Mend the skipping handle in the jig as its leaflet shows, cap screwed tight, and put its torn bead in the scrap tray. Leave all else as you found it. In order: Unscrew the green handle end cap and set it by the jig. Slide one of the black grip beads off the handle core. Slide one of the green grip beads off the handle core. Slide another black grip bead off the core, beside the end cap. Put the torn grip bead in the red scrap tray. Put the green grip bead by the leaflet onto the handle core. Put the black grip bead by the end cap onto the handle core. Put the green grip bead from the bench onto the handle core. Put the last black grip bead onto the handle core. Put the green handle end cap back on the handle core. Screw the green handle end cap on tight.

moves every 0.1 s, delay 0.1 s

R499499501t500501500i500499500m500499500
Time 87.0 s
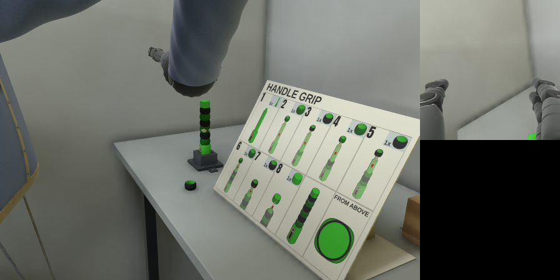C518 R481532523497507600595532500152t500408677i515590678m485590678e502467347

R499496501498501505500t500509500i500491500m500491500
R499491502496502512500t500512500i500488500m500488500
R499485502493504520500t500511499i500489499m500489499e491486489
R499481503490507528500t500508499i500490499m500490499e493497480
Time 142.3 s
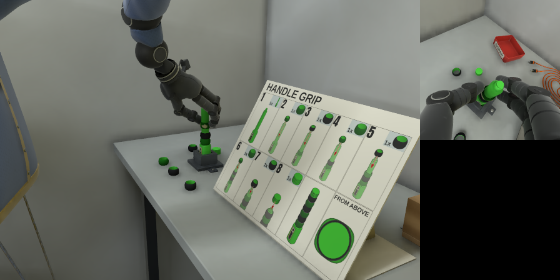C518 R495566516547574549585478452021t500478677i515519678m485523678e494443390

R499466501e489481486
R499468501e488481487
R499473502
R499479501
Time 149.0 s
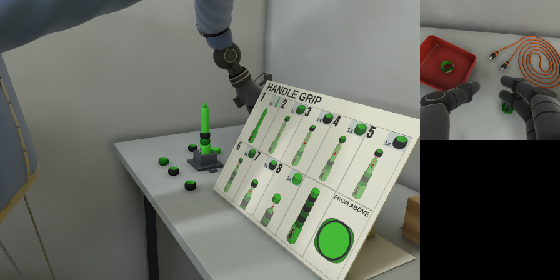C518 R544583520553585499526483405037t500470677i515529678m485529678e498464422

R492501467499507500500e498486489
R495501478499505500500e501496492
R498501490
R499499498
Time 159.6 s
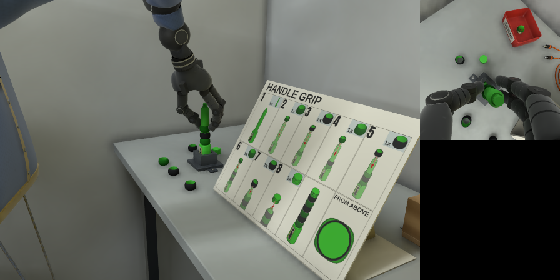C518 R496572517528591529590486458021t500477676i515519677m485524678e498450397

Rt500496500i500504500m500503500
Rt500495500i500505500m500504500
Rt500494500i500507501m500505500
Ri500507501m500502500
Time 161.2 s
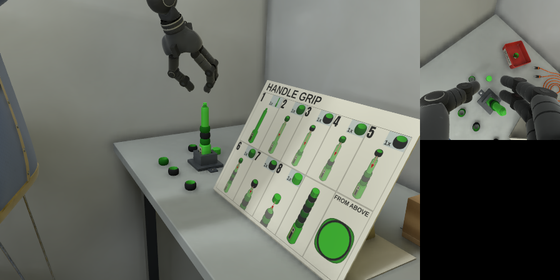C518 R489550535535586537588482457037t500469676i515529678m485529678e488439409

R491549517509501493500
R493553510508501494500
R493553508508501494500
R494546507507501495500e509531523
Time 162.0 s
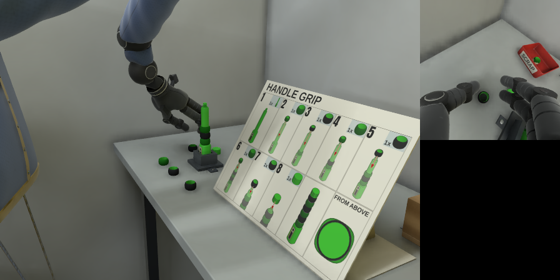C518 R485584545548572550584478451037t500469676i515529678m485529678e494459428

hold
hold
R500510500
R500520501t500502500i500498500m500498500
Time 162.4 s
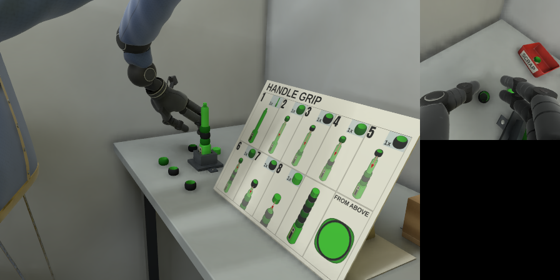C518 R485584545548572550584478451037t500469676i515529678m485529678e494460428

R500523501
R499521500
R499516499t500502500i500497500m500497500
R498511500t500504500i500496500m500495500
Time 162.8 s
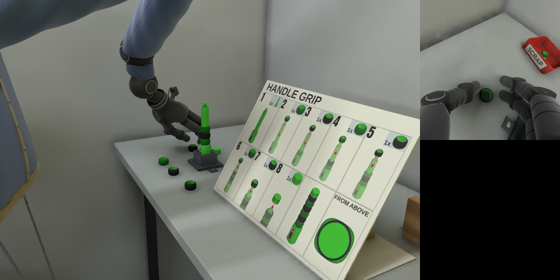C518 R485594545548572550584478451033t500471676i515527678m485527678e496467431

R498506500i500496500
R499502500t500504500i500496500m500495500
Rt500504500i500496500m500496500
Rt500501500i500499500m500499500
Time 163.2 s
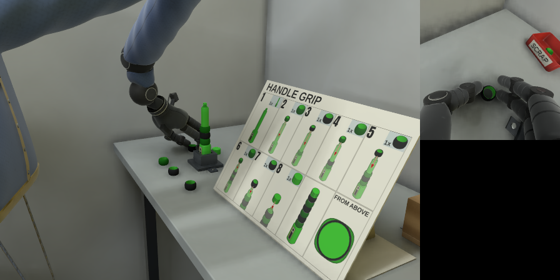C518 R485597545548572550584478451025t500475676i515522678m485523678e496468432

R499496500t500502499i500499499m500498499
R499484500
R499469499t500504499i500498500m500496499
R500458496
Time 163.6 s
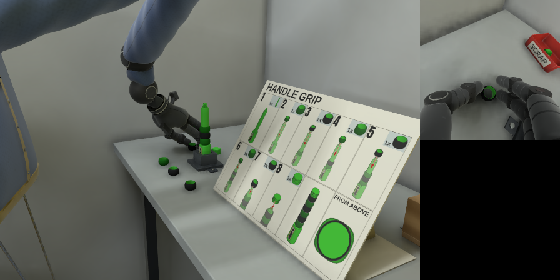C518 R485593545548572550584478451023t500476676i515521677m485523678e495464430

R502452494e493467478
R502449494m500495499
R502448493
R502449493
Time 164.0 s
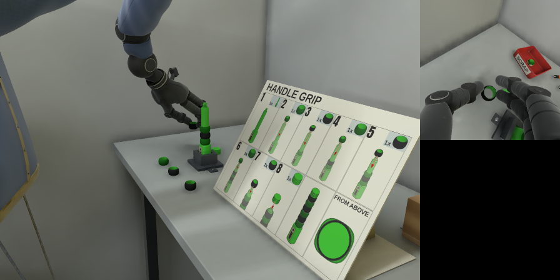C518 R486572543548572550585478451021t500477676i515519678m485523678e491449420

R503449493
R502449493
R503451490e490474471
R507460480e494479463
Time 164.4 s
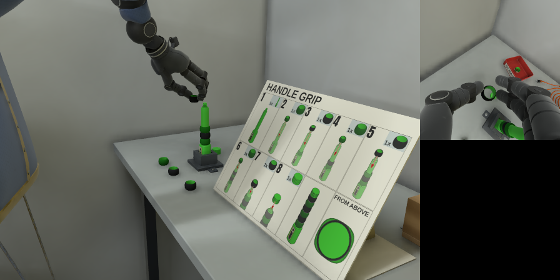C518 R487550539548572550584478451021t500477676i515519678m485523678e487437408

R510472469e500487455
R513491460
R514507458
R512516466
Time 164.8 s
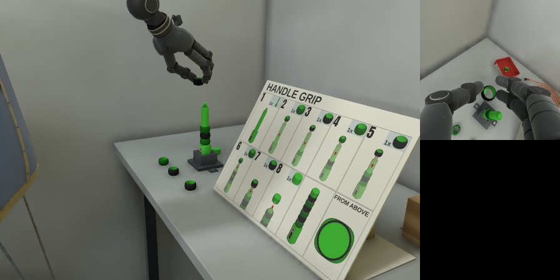C518 R492542525548572550585478451021t500477676i515519678m485523678e489435389

R508517477
R502511489
R499503498
hold
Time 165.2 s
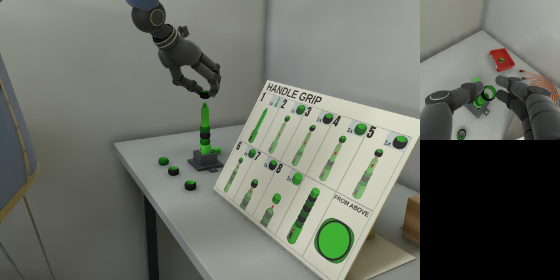C518 R495547516548572550585478451021t500477676i515519678m485523678e491438383

hold
R499508500
R500516500
R499520501e507512506
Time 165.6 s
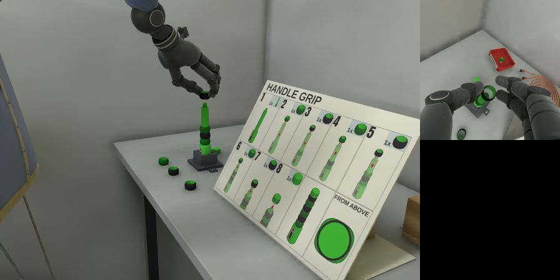C518 R495550515548572550584478451021t500477676i515519678m485523678e493441384

R499519502e507511507
R498523501e510516507
R499528500e512520507
R499526500
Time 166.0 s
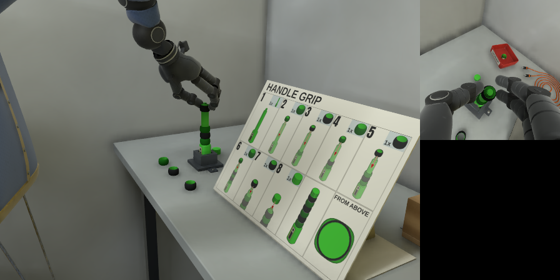C518 R495560516548572550585478451021t500477676i515519678m485523678e496446388

R499519501t500502500m500496499
R498509501500498500500t500501500m500499500
R498502501500496500500t500499500i500501500m500501500
Rt500498500i500503500m500502500
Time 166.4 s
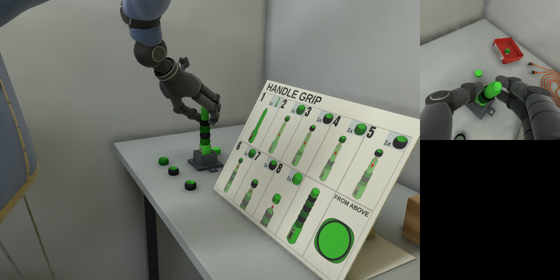C518 R495567516547572551585478453022t500476677i515519678m485523679e499451388

Rt500497500i500504500m500503500
Rt500496500i500505500m500504500
Rt500495500i500507501m500505500
hold
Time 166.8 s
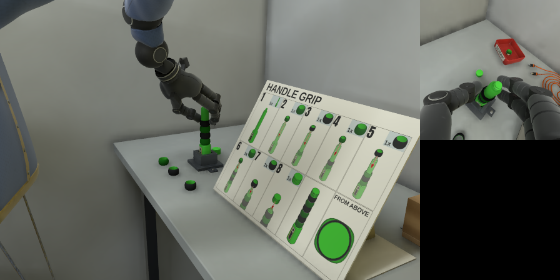C518 R495567516546572552586478454030t500473677i515524678m485527679e499451387

Ri500505500
R499496501t500499500
R499484501t500499500
R499470501
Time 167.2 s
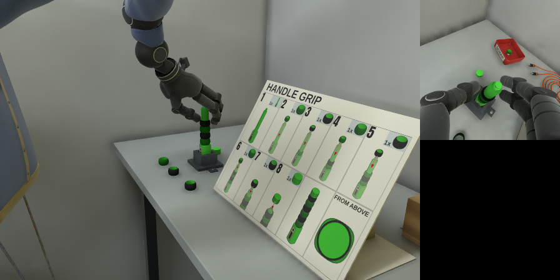C518 R495566516546572552586478454037t500470677i515529678m485529679e498450386

R499462500
R496461501i500499500m500500499e486476488
R484468502e483474498
R471478503
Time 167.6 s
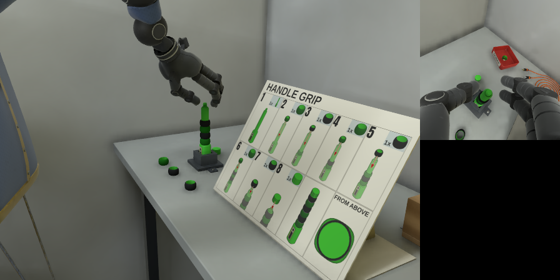C518 R494551516546572552586478454038t500469677i515529678m485529678e492439383

R462497503500501499500
R459515503
R466531503500501500500
R475540502e502513540
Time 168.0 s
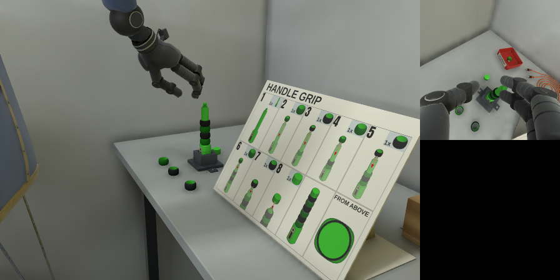C518 R478552517547572552586478453037t500469677i515529678m485529678e488435396

R480545501500501500500
R481545501
R480544501500501500500
R481541501
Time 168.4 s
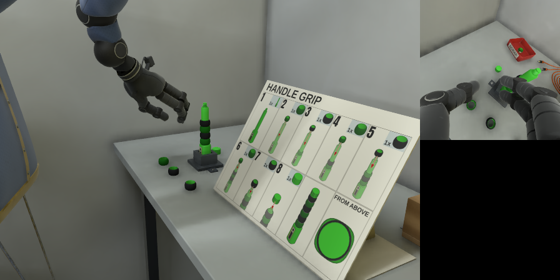C518 R470571517547572551585478452037t500469677i515529678m485529678e490444415

R485532501
R490521500e497512523
R495510500e496505513
R497502500e500503502
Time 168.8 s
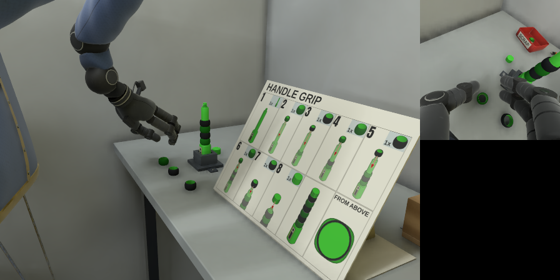C518 R465584517548571551585478451037t500469677i515529678m485529678e489449426

Re502502498
hold
R500501500m500501500
R499510501t500503499i500498500m500498500
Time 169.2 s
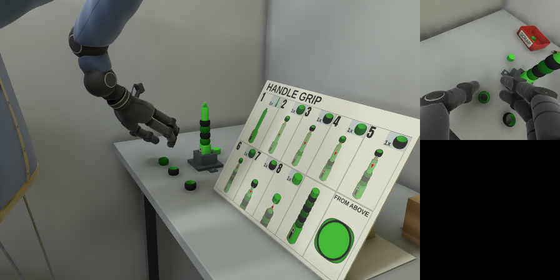C518 R465584517548572551585478451037t500469677i515529678m485529678e489449426

R499519501t500502500
R499522500t500503500m500498500
R499520500500501499500t500503500i500497500m500497500
R499517500t500504500i500496500m500496500
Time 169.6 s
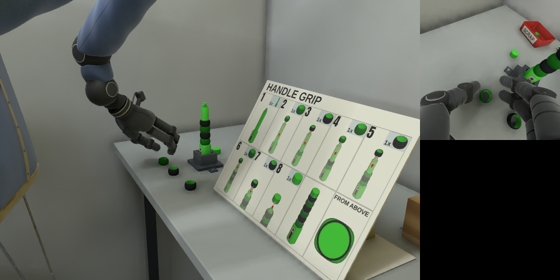C518 R465592517548572551585478451033t500472676i515527678m485528678e491457431

R499512500t500504500i500496500
Rt500504500i500496500m500496500
Rt500504500i500496500m500496500
R498499500t500499500i500501500m500501500
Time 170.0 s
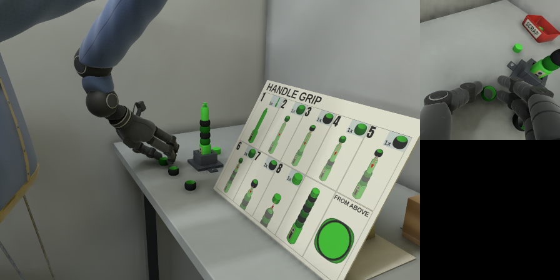C518 R465597517548571551584478451024t500476676i515522678m485524678e492459433

Rt500502499i500499499m500499499
R499496501t500503499m500498499
R500483501
R501468500i500499500
